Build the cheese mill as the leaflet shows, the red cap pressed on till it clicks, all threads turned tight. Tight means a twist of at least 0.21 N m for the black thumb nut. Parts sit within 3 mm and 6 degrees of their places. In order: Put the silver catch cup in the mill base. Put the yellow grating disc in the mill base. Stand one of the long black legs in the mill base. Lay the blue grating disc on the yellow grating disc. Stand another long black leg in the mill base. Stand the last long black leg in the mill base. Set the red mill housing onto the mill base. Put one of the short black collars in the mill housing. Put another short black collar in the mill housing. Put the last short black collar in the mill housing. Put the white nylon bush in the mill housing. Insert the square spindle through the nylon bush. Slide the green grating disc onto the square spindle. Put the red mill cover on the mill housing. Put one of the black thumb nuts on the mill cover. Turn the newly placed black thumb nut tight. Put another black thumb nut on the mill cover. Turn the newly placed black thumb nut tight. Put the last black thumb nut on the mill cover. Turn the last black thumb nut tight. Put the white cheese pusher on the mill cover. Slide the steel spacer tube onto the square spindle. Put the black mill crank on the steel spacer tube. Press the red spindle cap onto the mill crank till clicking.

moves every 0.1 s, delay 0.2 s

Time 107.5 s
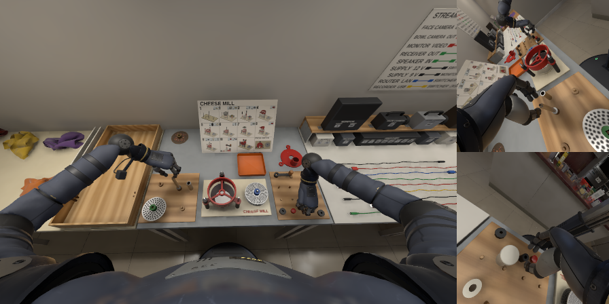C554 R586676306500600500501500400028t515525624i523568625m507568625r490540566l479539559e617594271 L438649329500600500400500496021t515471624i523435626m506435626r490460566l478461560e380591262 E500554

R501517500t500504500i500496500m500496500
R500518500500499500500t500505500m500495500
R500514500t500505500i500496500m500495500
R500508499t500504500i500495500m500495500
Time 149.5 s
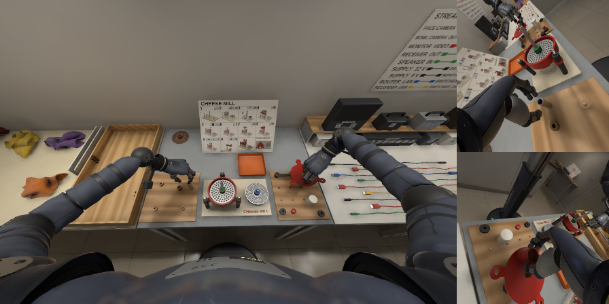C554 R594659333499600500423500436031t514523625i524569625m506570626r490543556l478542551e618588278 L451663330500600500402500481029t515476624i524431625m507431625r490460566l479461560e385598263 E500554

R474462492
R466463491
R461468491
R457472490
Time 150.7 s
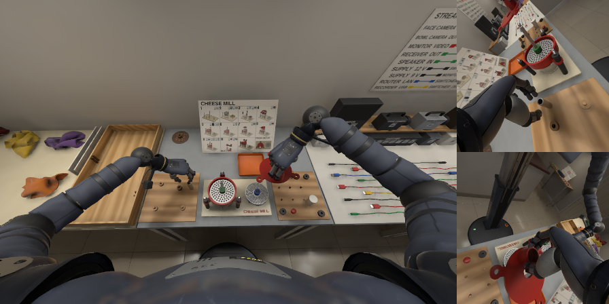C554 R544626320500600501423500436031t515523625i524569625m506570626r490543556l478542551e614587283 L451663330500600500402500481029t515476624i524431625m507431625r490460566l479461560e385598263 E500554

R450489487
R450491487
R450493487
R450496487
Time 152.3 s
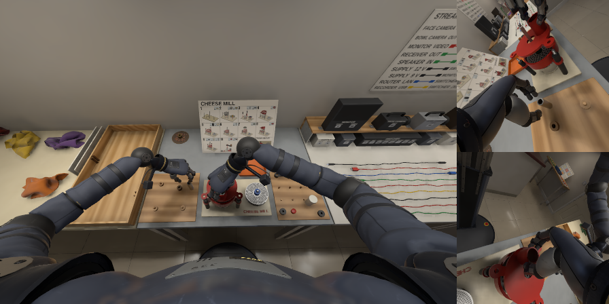C554 R495643308492599508423499437031t515523625i524570625m506570626r490543556l478542551e587604291 L451663330500600500402500481029t515476624i524431625m507431625r490460566l479461560e386598263 E500554

hold
hold
R500503500501500501500
R501506499502500501500
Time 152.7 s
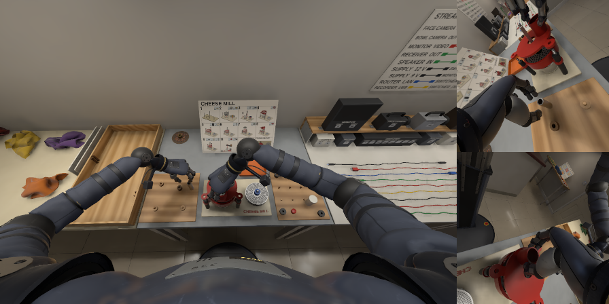C554 R495643307492599509423499437031t515523625i524570625m506570626r490543556l478542551e587604291 L451663330500600500402500481029t515476624i524431625m507431625r490460566l479461560e385598263 E500554

R501509499502500501500t500521494
R501509499
R501508500501501500500
R500507500
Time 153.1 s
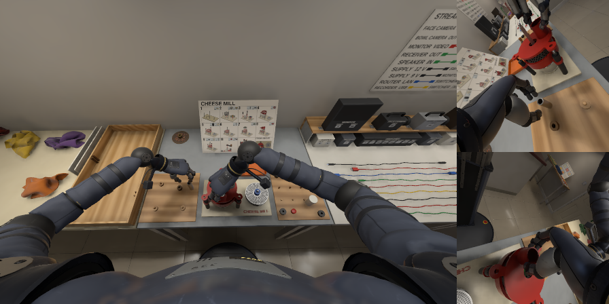C554 R495646307491599511423500437031t514523624i524569625m506570626r490543556l478542551e588605289 L451663330500600500402500481029t515476624i524431625m507431625r490460566l479461560e386598263 E500554

hold
hold
hold
R501495500
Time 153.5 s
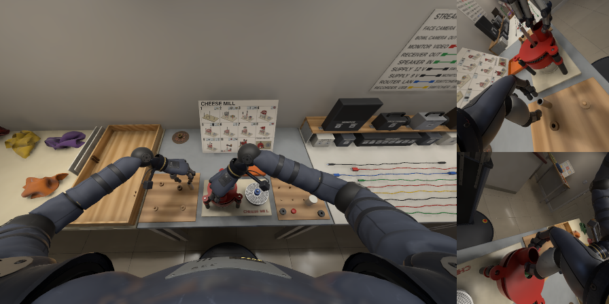C554 R495648308491599512422500437031t513524624i524570625m506570626r490543556l478542551e588606289 L451663330500600500402500481029t515476624i524431625m507431625r490460566l479461560e386598264 E500554

R500490500
R500492500
R500496500
Rt503520495m500488496
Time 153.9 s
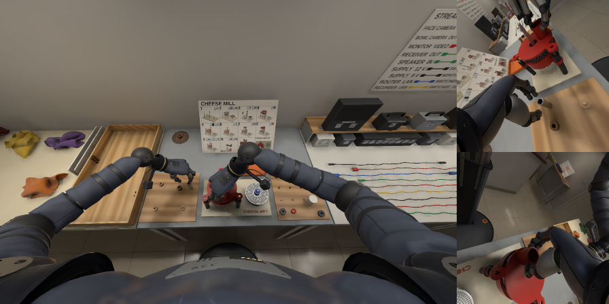C554 R495645307491599511422500437031t513524624i524570625m506570626r490543556l478542551e588605289 L451663330500600500402500481029t515476624i524431625m507431625r490460566l479461560e386598263 E500554

hold
hold
R500500500500501501500
R500501500500502502500
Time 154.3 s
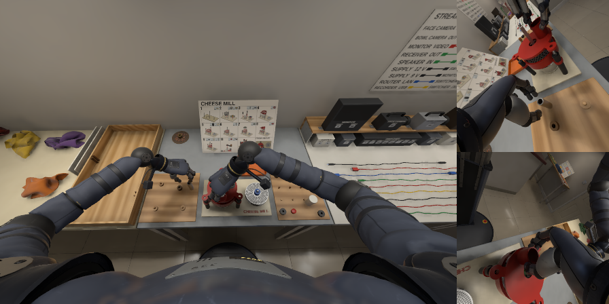C554 R495645307491599511422500437031t514523624i524570625m506570626r490543556l478542551e588605289 L451663330500600500402500481029t515476624i524431625m507431625r490460566l479461560e386598263 E500554

R500503499500502502500
R501504499500501502500
R500506500
R500506500
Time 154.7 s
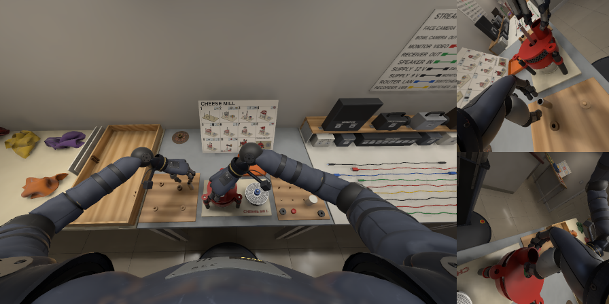C554 R495646307489599511421498439031t515523624i524570625m506570626r490543556l478542551e589606288 L451663330500600500402500481029t515476624i524431625m507431625r490460566l479461560e386598263 E500554

R500504500
hold
R500501500501501500500
hold
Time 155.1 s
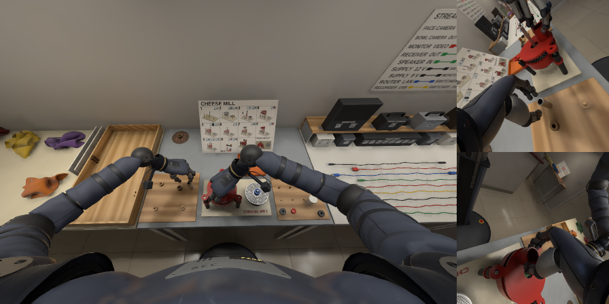C554 R495648308488599511421497439031t515523625i524569625m506569626r490543556l478542551e589606287 L451663330500600500402500481029t515476624i524431625m507431625r490460566l479461560e385598263 E500554

R499500500500500500500
hold
hold
R499503500500500498500
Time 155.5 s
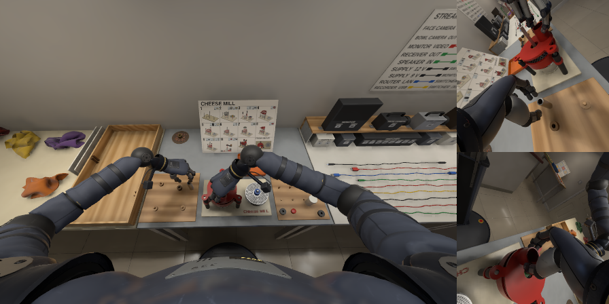C554 R495648307488599511421497439031t515523625i524569625m506569626r490543556l478542551e589606287 L451663330500600500402500481029t515476624i524431625m507431625r490460566l479461560e385598263 E500554

R498505500499499496500
R498508500499499495500
R498508501
R499507500500500498500
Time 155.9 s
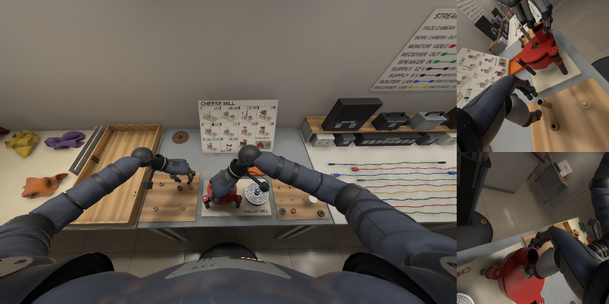C554 R495650307492599510421500439031t515523625i524569625m506569626r490543556l478542551e587606288 L451663330500600500402500481029t515476624i524431625m507431625r490460566l479461560e386598263 E500554

R500506499
hold
hold
hold
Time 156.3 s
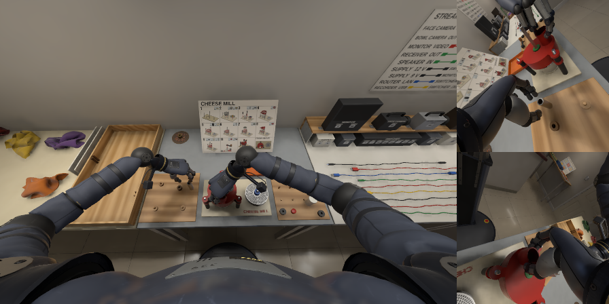C554 R495652308494599510421501439031t514523625i523569625m506569625r490543556l478542551e586607289 L451663330500600500402500481029t515476624i524431625m507431625r490460566l479461560e385598264 E500554

Rt501516496i499493498m500492497
Rt500506499i500498499m500497499
R500502500t500499500i500501500m500501500
Rt500498500i500502500m500502500
Rt500497500i500504500m500504500
Rt500496500i500504500m500504500
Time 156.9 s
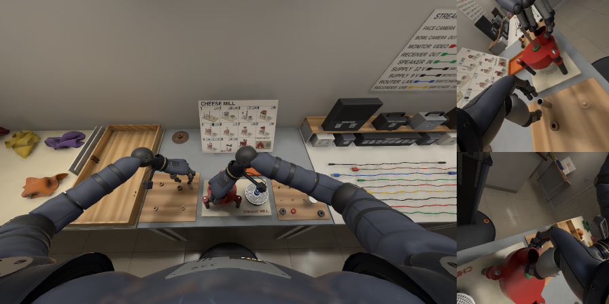C554 R495652308494599510421501439034t514521625i524570625m506570625r490543556l478542551e586607289 L451663330500600500402500481029t515476624i524431625m507431625r490460566l479461560e386598264 E500554

Rt501495500i500507501m500507500r500498504l501498502
Rm500505500l501497503
Rt501498500i500503500r500498507l500498505
R500499500t500506500i500495500m500495500r500499508l500499507
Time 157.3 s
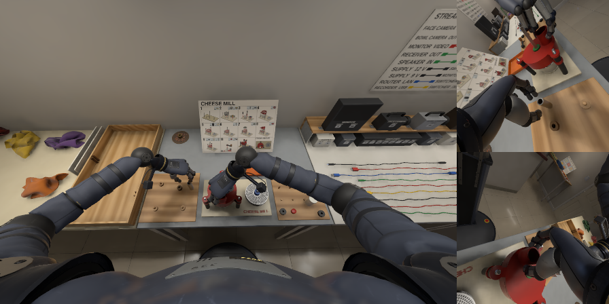C554 R495653307494599510421502439045t515516625i524576625m506576625r490542558l479541552e586607288 L451663330500600500402500481029t515476624i524431625m507431625r490460566l479461560e386598263 E500554

R500492500497500498500t500508499i500497499m500497499r500499506l500500505
R501483501494500497500t500504500i500497500m500497500
R503473501493500497500t500505499i500498499m500498499
R508468500494499497500t501511498i499494499m500494499r500500498l501501498
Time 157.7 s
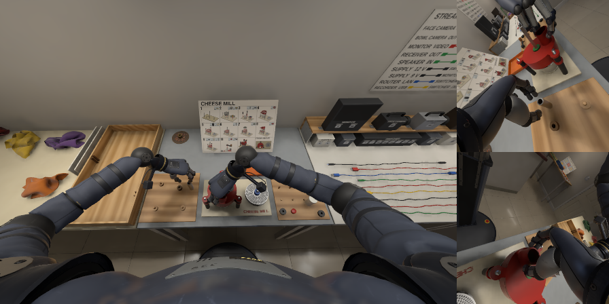C554 R495650307496600507421501438038t515521624i524574625m506574625r490540566l478539559e585605290 L451663330500600500402500481029t515476624i524431625m507431625r490460566l479461560e386598263 E500554

R525483498497498498500t501519496i499491499m500491498r500500497
R542502497499497499500t500497501i500501501m500500501r500500501l500500501
R550514495500496500500r500500502l500500502
R551517495500495500500i501505501
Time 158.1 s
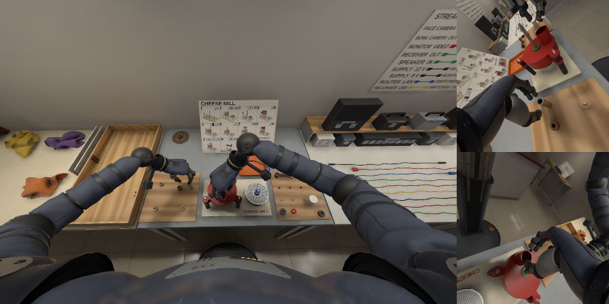C554 R503641307499600501422500437018t516534622i523567624m506567624r490540564l479540557e593602290 L451663330500600500402500481029t515476624i524431625m507431625r490460566l479461560e386598263 E500554

R549519495500495500500l500500501
R547520496499496499500
R546522496499496499500
R546522496500496500500
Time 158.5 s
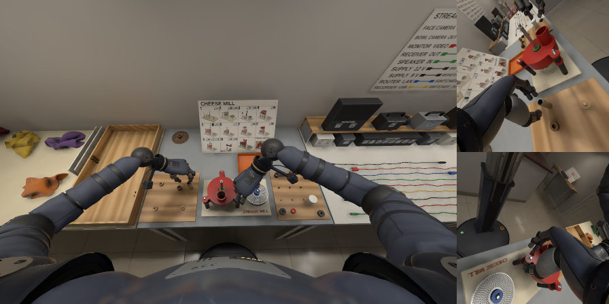C554 R527650305499600500427500431035t515522625i524572625m506572625r490540566l478539560e607599281 L451663330500600500402500481029t515476624i524431625m507431625r490460566l479461560e385598263 E500554

R546523496500496500500
R546525496500496499500
R544527496500496499500
R541528497500496500500
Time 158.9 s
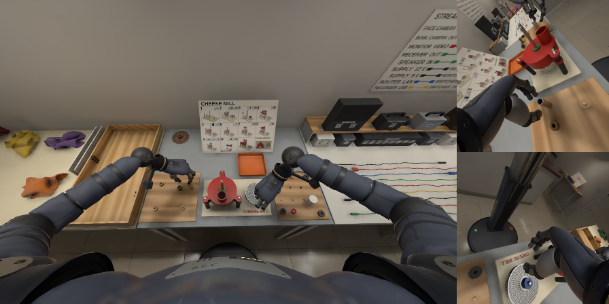C554 R544659303499600500431499427035t515522625i524572625m506572625r490540566l478539560e617595272 L451663330500600500402500481029t515476624i524431625m507431625r490460566l479461560e386598263 E500554

R535529497500496500500
R528528497
R518523498500499499500
R508517499
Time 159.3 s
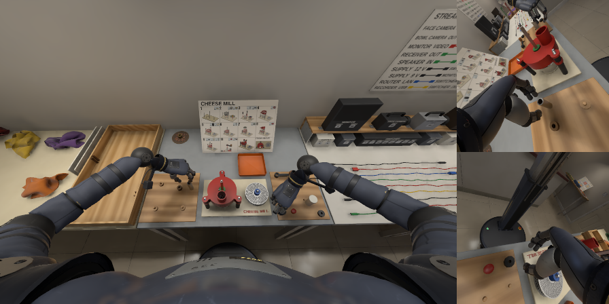C554 R561671302499600500435499424035t515522625i524572625m506572625r490540566l478539560e620594267 L451663330500600500402500481029t515476624i524431625m507431625r490460566l479461560e386598263 E500554

R502509500
hold
hold
hold
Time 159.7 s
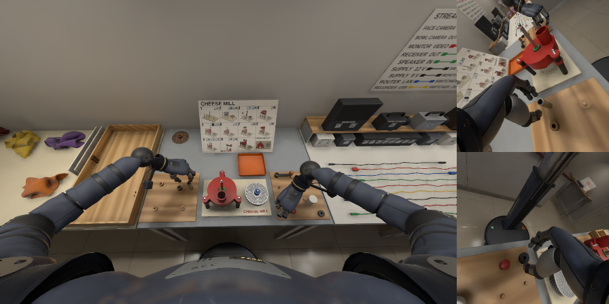C554 R565677302499600500436500423035t515522625i524572625m506572625r490540566l478539560e619596266 L451663330500600500402500481029t515476624i524431625m507431625r490460566l479461560e386598263 E500554

R500509500500499500500
R500518499t500506500i500495500m500496500
R500519499t500507500m500495500
R500514500i500495500m500495500
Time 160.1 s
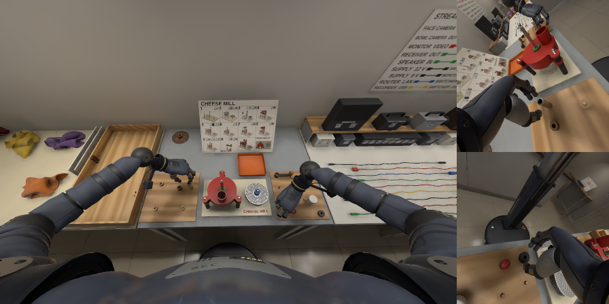C554 R565680302499600500436500423035t515522625i524572625m506572625r490540566l478539560e617597267 L451663330500600500402500481029t515476624i524431625m507431625r490460566l479461560e386598263 E500554

R500508500t500505500i500494500m500495500
Rt500500499m500499500
Rt500503499i500499499m500498499
Rt501509498i499498499m500497499r500500498l501500498
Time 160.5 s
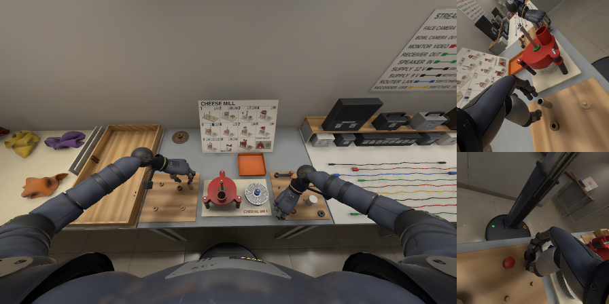C554 R565685302499600500437500423024t515527625i524566626m506567626r490540566l478539560e616599267 L451663330500600500402500481029t515476624i524431625m507431625r490460566l479461560e386598263 E500554

Rt501515496i499496498m500495498r500500497
Ri499495499l501500497
R499498500i499494499m500493498r500500497l501500497
R500490500r500500497
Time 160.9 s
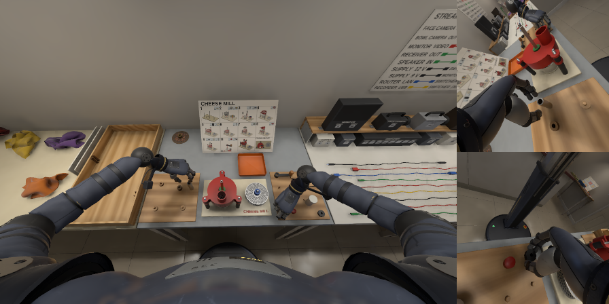C554 R565685302500600500437500423022t516529624i524566625m506567625r490540564l479539558e616599267 L451663330500600500402500481029t515476624i524431625m507431625r490460566l479461560e386598263 E500554

R500479500i499493498m499492497r500500497l500500498e510488500
R496466500r500500497l500500498e513483500
R491457500501499500500t501513497i499493498l500500498e513483501
R482455500501498499500r500501497l500501498
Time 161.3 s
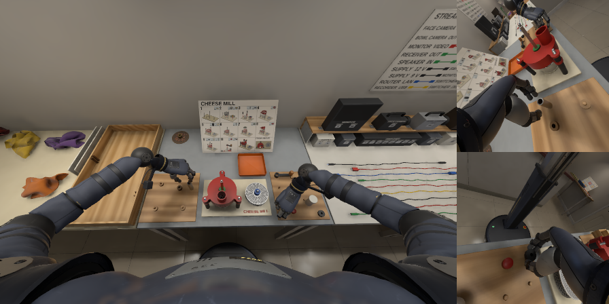C554 R565679302500600500437500423022t516529624i524566625m506566625r490540561l479539555e619595267 L451663330500600500402500481029t515476624i524431625m507431625r490460566l479461560e386598263 E500554

R472458501501497499500t501514496l500501498
R464464501502496498500
R460468501502495498500r499501498l500501498
R456472501503495498500
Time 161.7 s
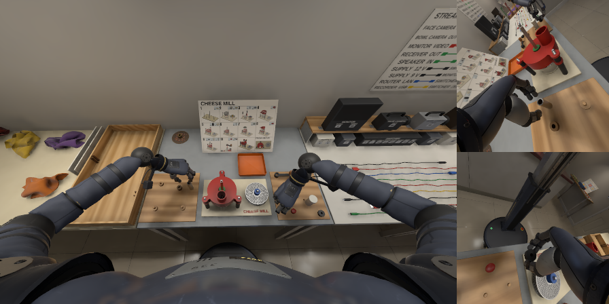C554 R555660302501600503439503421021t516529624i524565625m506566625r490541558l479540553e620591271 L451663330500600500402500481029t515476624i524431625m507431625r490460566l479461560e385598264 E500554

R454476502503495498500
R453479502503495498500t500514496r500502499
R452481501503495499500
R451484501503494499500
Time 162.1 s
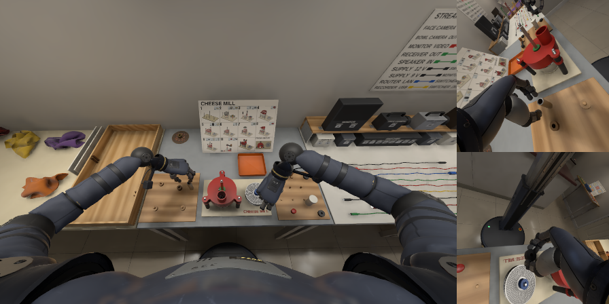C554 R536648303504600507446508416021t516529624i524565625m506566625r490541556l478541551e608596282 L451663330500600500402500481029t515476624i524431625m507431625r490460566l479461560e385598263 E500554

R450486501503494498500
R450488501504495498500
R449491502504495499500
R449495501504494499500
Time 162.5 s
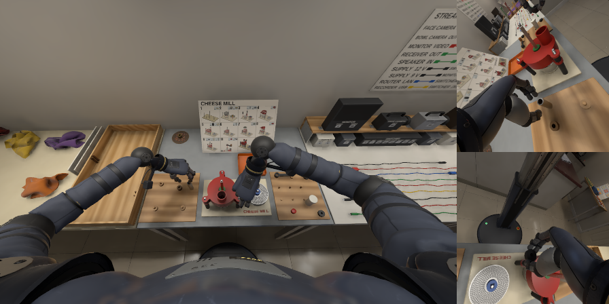C554 R515641303506599513453514413021t515529624i524565625m506566625r490543556l478541551e590599294 L451663330500600500402500481029t515476624i524431625m507431625r490460566l479461560e385598263 E500554

R449499501504494498500
R449504501504494499500
R452510501504495499500
R462518501503496499500
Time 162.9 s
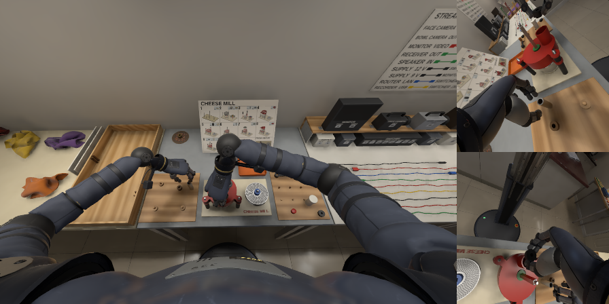C554 R492640304507598519462520410021t515529624i524565625m506566625r490543556l478541551e567599302 L451663330500600500402500481029t515476624i524431625m507431625r490460566l479461560e386598263 E500554

R474523501502497500500
R487522500502498501500
R496516500501499501500
R500508500
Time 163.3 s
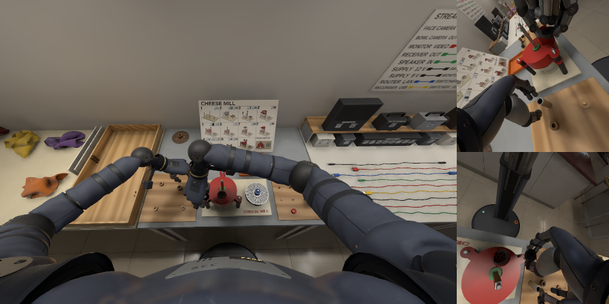C554 R478648305508597523467524409021t515529624i524565625m506566625r490543556l478541551e555600301 L451663330500600500402500481029t515476624i524431625m507431625r490460566l479461560e386598263 E500554

R501503500
hold
hold
R500501500
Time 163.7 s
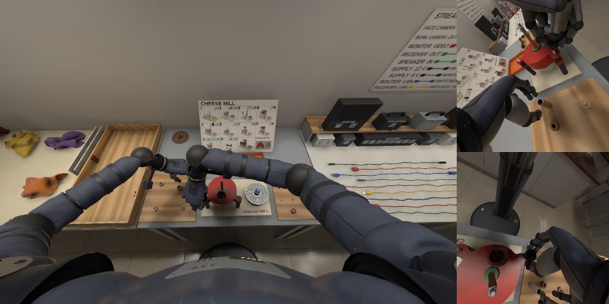C554 R477651305507597523467524409021t515529624i524565625m506566625r490543556l478541551e554601301 L451663330500600500402500481029t515476624i524431625m507431625r490460566l479461560e385598263 E500554

R500503501
R500505502
R500505502
R501503502
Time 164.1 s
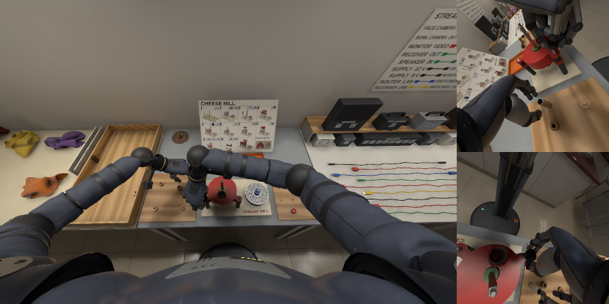C554 R477652305507597523467524409021t515529624i524565625m506566625r490543556l478541551e554601301 L451663330500600500402500481029t515476624i524431625m507431625r490460566l479461560e386598263 E500554

R501501503
R502500505494501502500
R502500505488500504500
R502501504486500506500
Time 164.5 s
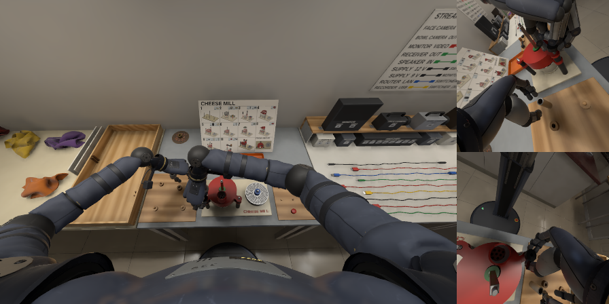C554 R477653306507597522467523408021t515529624i524565625m506566625r490543556l478541551e554601300 L451663330500600500402500481029t515476624i524431625m507431625r490460566l479461560e386598263 E500554

R502502504486500505500
R501502502491500503500
R500502501496500501500
hold
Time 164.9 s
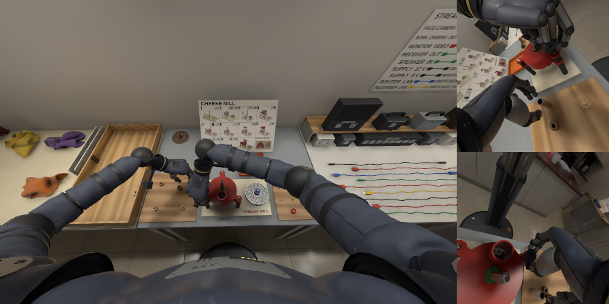C554 R477654307500600502466502406021t515529624i524566625m506566625r490543556l478541551e553602299 L451663330500600500402500481029t515476624i524431625m507431625r490460566l479461560e386598263 E500554

hold
hold
R499501499t500512497m501493498l500501500
R499503498500502500500t500511497m501494498
R500503499500510500500t500510497i499494498
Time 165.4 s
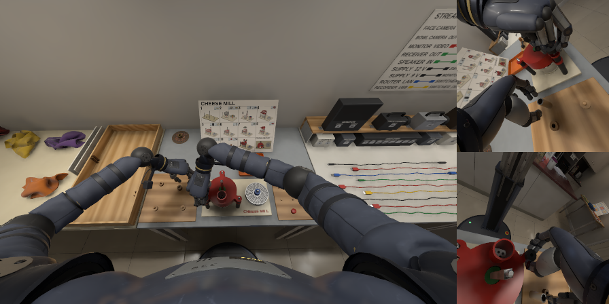C554 R477655307499600500466500406021t515529624i524565625m506566625r490543556l478541551e553603299 L451663330500600500402500481029t515476624i524431625m507431625r490460566l479461560e386598263 E500554

R500501499500521500500t500510498i499495499m500495499
R500501499500535500500t501510498i499496499
R500501500500546500500
R500501500500550500500
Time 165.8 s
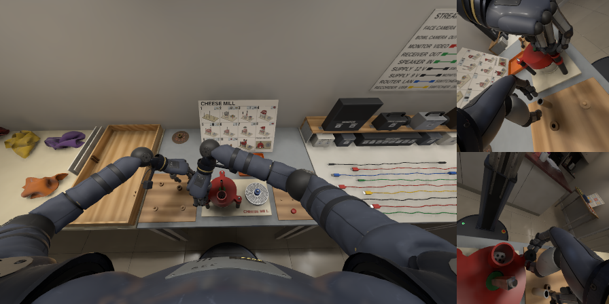C554 R477655307500600500446500416022t514528624i524565625m507566625r490543556l478542551e560607296 L451663330500600500402500481029t515476624i524431625m507431625r490460566l479461560e386598263 E500554

R500501500500551501500t502509498i499497499m499496498
R500501500500551501500t502508498
R500501500500551500500t502507499i499498500m500497499r500500501l501499501
R500501500500551500500t501508498i499497499
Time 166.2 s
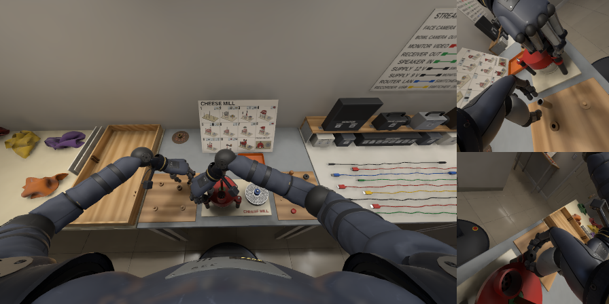C554 R477655307500600500403500475022t514528624i524565625m506566625r490543556l478542551e573615283 L451663330500600500402500481029t515476624i524431625m507431625r490460566l479461560e385598263 E500554

R500501499500551501500t502511498i499495499m500495499
R500501499500551501500i499496499r500500499
R500501500500551500500t502510497l500501499
R499501500500551499500t502509498m500495498
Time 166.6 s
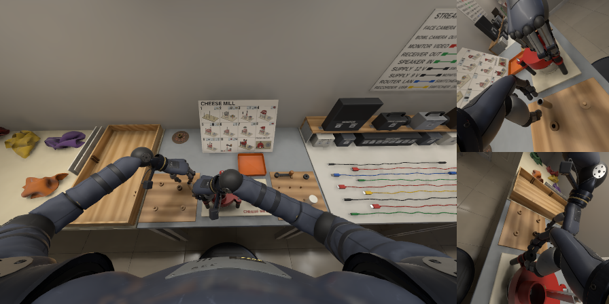C554 R477655306499600500412499548022t514529624i523565625m507566625r490543557l479541552e570625264 L451663330500600500402500481029t515476624i524431625m507431625r490460566l479461560e385598263 E500554

R499501500500551499500t501507498m500496498
R500501500500551499500l500500501e458502475
R500501499500549499500t501506499i500497499m500497499e468497503
R500501500500540499500t501502500i500499500m500498500l500499500e477495517
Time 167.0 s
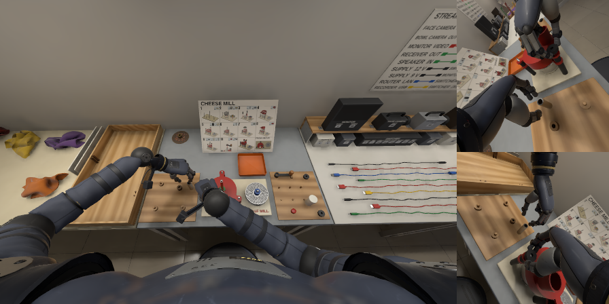C554 R477655307499600499469500595022t514529624i523565625m506567625r490543556l478542551e552630247 L451663330500600500402500481029t515476624i524431625m507431625r490460566l479461560e386598264 E500554

R500501500500527499500t501498500i500501500m500501500l500500499e485495520
R500500500501505499500t501497500i500503500m500502500e506496525
R501500500500483499500t501496500i500504500m500503500e526497527
R501500500500464500500m500503500
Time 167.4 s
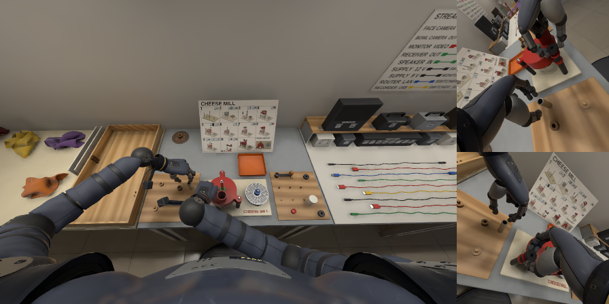C554 R477656306499600500518500598025t514527625i524566625m506568625r490543556l478542551e548628255 L451663330500600500402500481029t515476624i524431625m507431625r490460566l479461560e386598263 E500554

R501500500500452500500m500501500r500499504l500500501e550492529
R501500500500447500500l501498505
R501499500500446500500r500498507l501498504e545481534
R500499500500445501500r500499504l501498505
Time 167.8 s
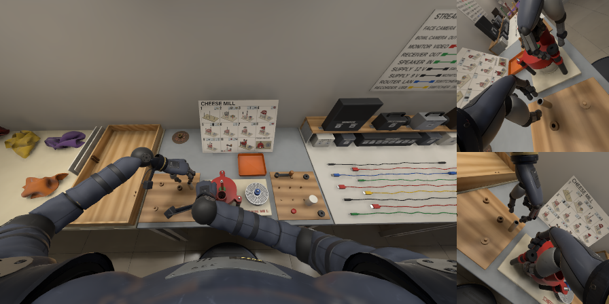C554 R477656306500600501453499588031t515524625i524570625m507570625r490542559l478541552e566624268 L451663330500600500402500481029t515476624i524431625m507431625r490460566l479461560e385598263 E500554

R500499500499445501500r500500504l500500503
R500499501499447501500r500500502l500500503
R500499502500449501500r500500502
R500499502500450501500r500500502l500500502e495466539
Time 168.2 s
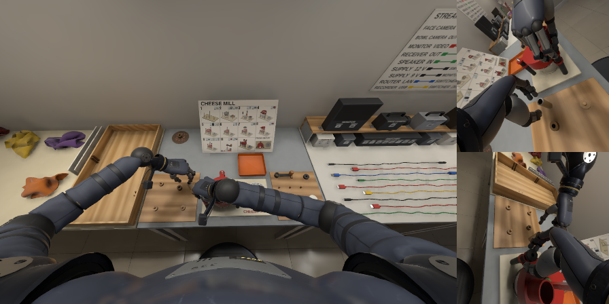C554 R477656306501600501407500536031t515524625i524570625m507570625r490541563l478540557e579611287 L451663330500600500402500481029t515476624i524431625m507431625r490460566l479461560e386598263 E500554

R500498501499450500500r500500502
R499498500499449500500r500499501
R498499500500447501500t500502500i500498500m500498500l501499501
R498499500500446501500t500504500m500499500
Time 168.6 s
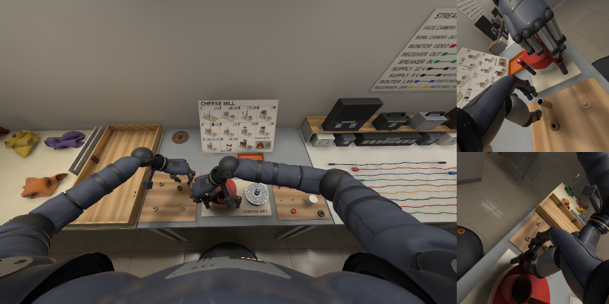C554 R478656307501600501407501463031t515524625i524570625m507570625r490541566l478540559e573598301 L451663330500600500402500481029t515476624i524431625m507431625r490460566l479461560e385598263 E500554

R498499500499446500500t500502500i500499500
R499499500499454500500t500502500i500499500m500499500
R499499500500465500500t500507498i500496499m500496499r500500499l500500499
R499499499500487500500t501514496i499493498m500493498r500500497l500500497
